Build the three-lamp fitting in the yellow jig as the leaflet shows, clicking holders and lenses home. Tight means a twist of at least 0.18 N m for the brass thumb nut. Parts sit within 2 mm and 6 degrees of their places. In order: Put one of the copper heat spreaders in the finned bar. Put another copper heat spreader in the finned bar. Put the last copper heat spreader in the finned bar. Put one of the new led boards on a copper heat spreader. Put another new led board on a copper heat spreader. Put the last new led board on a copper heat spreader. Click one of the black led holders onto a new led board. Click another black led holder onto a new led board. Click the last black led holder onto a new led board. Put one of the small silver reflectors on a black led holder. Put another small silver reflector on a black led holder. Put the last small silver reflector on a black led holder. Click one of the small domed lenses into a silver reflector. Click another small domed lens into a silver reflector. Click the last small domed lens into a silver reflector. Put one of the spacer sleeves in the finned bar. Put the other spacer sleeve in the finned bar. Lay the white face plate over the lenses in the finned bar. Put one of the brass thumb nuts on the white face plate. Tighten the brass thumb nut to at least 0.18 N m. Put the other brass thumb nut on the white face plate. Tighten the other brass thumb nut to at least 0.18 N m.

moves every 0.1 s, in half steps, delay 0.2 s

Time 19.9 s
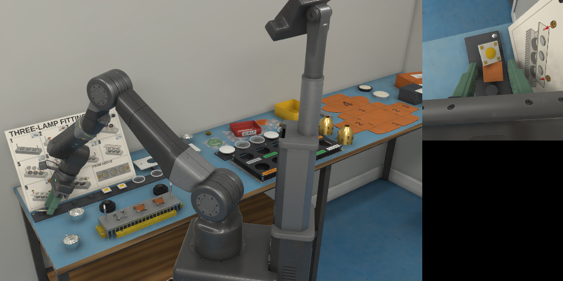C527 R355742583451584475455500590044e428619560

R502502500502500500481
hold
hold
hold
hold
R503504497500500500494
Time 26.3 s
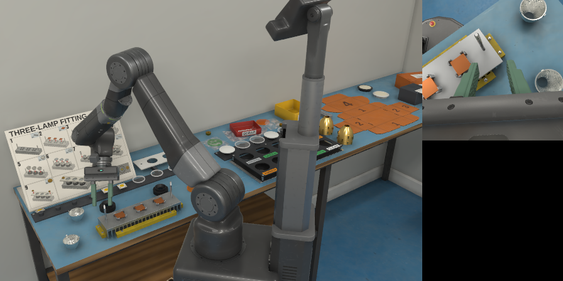C527 R406726567516582445404500473041e439605557

R474502510500424500500
R472502511500424498500
R470502513500424498500
R470502513500424500500
R468502513500424500500
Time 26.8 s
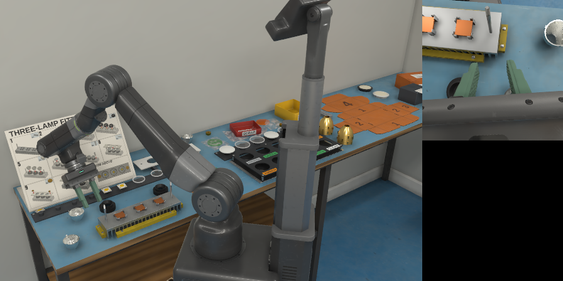C527 R398726571549581469446501416041e425616549

R466502514500424498500
R466502514500424498500
R465500516502424500500
R462502515502424500500
R460502515502424498500
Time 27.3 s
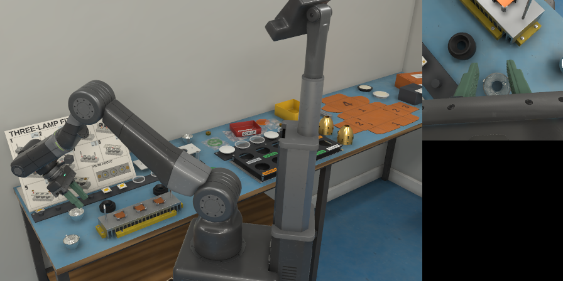C527 R388727575558581510516501401041e418621538

R458502516502424500500
R456504514500424500500
R454504513500424500500
R452504513502424500500
R451504511502422502500
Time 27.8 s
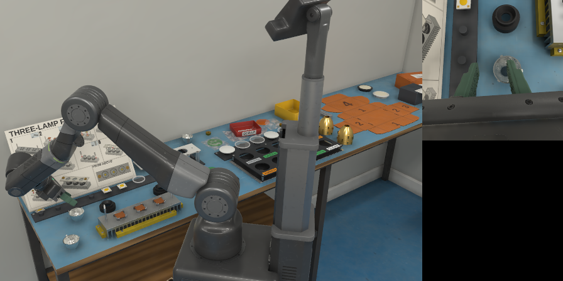C527 R377728579541580544573500431041e417620530

R449506510502422502500
R448508508500424502500
R446510506500424502500
R444512507500424502500
R444518505500424502500
